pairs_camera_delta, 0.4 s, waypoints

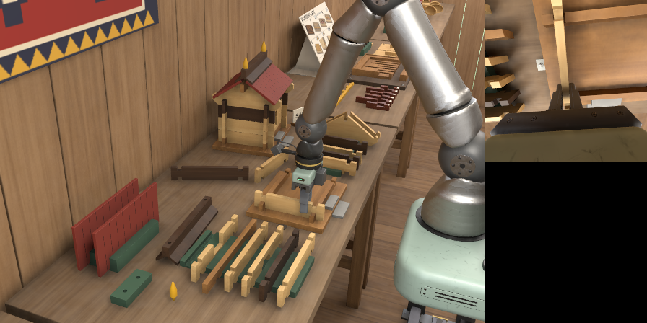R 162 117 1436, -1 90 44, 39 -40 83, 11. Base. Camera 787, 1 -90 -45

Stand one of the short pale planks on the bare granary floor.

position x=+0 y=+1 z=+0 rotation rx=+0.2 ry=-0.4 rz=-0.4 grip=+13
